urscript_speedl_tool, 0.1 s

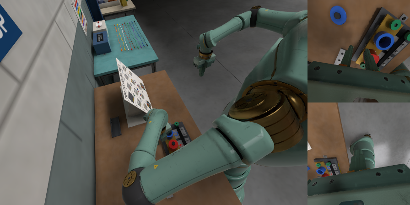R 233 573 692, 0 100 0, 91 0 42, 0. L -32 703 336, 1 100 -1, 86 0 51, 30. Base. Camera 806, -7 76 65, 100 10 0

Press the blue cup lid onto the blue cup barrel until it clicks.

speedl(in_tool([0.000, 0.000, 0.000, 0.00, 0.00, 0.00]), a=5) # right
rq_move(255) # right
speedl(in_tool([0.107, -0.151, 0.072, 0.00, 0.00, 0.00]), a=5) # left
rq_move(184) # left
set_base([0.000, 0.000, 0.00])
